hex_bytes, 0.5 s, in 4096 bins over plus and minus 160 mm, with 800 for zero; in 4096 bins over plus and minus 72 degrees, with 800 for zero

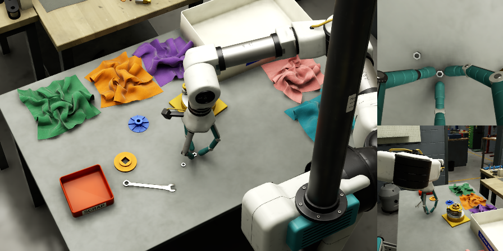R 99 1450 921, 0 100 0, 52 0 85, 17, tips 0 -14 199, 12 7 199, -14 7 199. Base. Camera 1468, 5 82 57, 100 -6 0

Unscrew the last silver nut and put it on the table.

83F8AC3BA82E7FBD66E9F8008008007F480280080E7FC7FF800800800
